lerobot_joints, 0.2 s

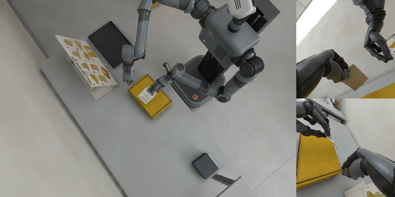R joints 82 73 -85 104 98 -40 -2, 626 -164 168, 0 1 -100, 66 75 0, 0, tips 17 43 124, 24 54 125, 6 52 124, -13 41 61. L joints 19 12 -55 98 -75 -69 90, 564 -29 190, 89 7 -46, -45 -12 -88, 0, tips 17 -40 124, 24 -55 124, 6 -52 125, -13 -41 61. Torso joints 614. Base. Camera 792 248 1511, -13 -18 -97, -81 58 0
{"right_j1.pos": 81.7, "right_j2.pos": 72.7, "right_j3.pos": -84.5, "right_j4.pos": 104.3, "right_j5.pos": 98.4, "right_j6.pos": -39.8, "right_j7.pos": -2.0, "right_grip.pos": 0, "right_thumb_x.pos": 16.7, "right_thumb_y.pos": 42.9, "right_thumb_z.pos": 123.5, "right_index_x.pos": 24.1, "right_index_y.pos": 54.1, "right_index_z.pos": 124.8, "right_middle_x.pos": 5.6, "right_middle_y.pos": 52.3, "right_middle_z.pos": 124.3, "right_ring_x.pos": -13.3, "right_ring_y.pos": 41.4, "right_ring_z.pos": 60.8, "left_j1.pos": 18.6, "left_j2.pos": 12.1, "left_j3.pos": -55.2, "left_j4.pos": 98.1, "left_j5.pos": -75.3, "left_j6.pos": -68.6, "left_j7.pos": 90.3, "left_grip.pos": 0, "left_thumb_x.pos": 17.0, "left_thumb_y.pos": -40.0, "left_thumb_z.pos": 123.5, "left_index_x.pos": 24.2, "left_index_y.pos": -54.6, "left_index_z.pos": 124.0, "left_middle_x.pos": 5.6, "left_middle_y.pos": -51.8, "left_middle_z.pos": 124.7, "left_ring_x.pos": -13.3, "left_ring_y.pos": -41.2, "left_ring_z.pos": 60.6, "t1.pos": 613.6, "forward.pos": 0.0, "left.pos": 0.0, "turn_left.pos": 0.0}

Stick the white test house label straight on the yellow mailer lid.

{"right_j1.pos": 81.7, "right_j2.pos": 72.8, "right_j3.pos": -84.5, "right_j4.pos": 104.3, "right_j5.pos": 98.3, "right_j6.pos": -39.8, "right_j7.pos": -1.9, "right_grip.pos": 0, "right_thumb_x.pos": 17.4, "right_thumb_y.pos": 46.6, "right_thumb_z.pos": 122.3, "right_index_x.pos": 24.1, "right_index_y.pos": 50.9, "right_index_z.pos": 124.1, "right_middle_x.pos": 5.6, "right_middle_y.pos": 51.4, "right_middle_z.pos": 123.9, "right_ring_x.pos": -13.3, "right_ring_y.pos": 41.4, "right_ring_z.pos": 60.7, "left_j1.pos": 17.7, "left_j2.pos": 12.7, "left_j3.pos": -55.8, "left_j4.pos": 97.3, "left_j5.pos": -76.3, "left_j6.pos": -68.6, "left_j7.pos": 92.2, "left_grip.pos": 0, "left_thumb_x.pos": 17.8, "left_thumb_y.pos": -45.2, "left_thumb_z.pos": 122.3, "left_index_x.pos": 24.1, "left_index_y.pos": -53.1, "left_index_z.pos": 124.0, "left_middle_x.pos": 5.6, "left_middle_y.pos": -48.8, "left_middle_z.pos": 123.2, "left_ring_x.pos": -13.2, "left_ring_y.pos": -41.3, "left_ring_z.pos": 60.6, "t1.pos": 613.5, "forward.pos": 0.0, "left.pos": 0.0, "turn_left.pos": 0.0}
